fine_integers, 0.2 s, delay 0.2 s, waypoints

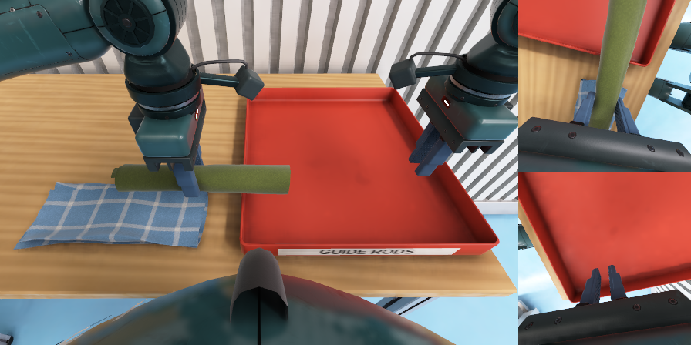R 375 -251 91, 1 1 -100, 100 -1 1, 16. L 338 93 99, 0 0 -100, -100 -1 0, 34. Base. Head 0 49. Camera 108 0 370, 66 0 -75, 0 -100 0
37488,-25059,9081,22317,22068,221,1552,33782,9298,9939,22333,-22088,-27,3427,0,0,0,1,8490

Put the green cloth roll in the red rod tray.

37133,-29330,9171,22518,21831,206,1552,33140,-918,10112,21497,-22878,95,2734,2,-23,0,4,8486
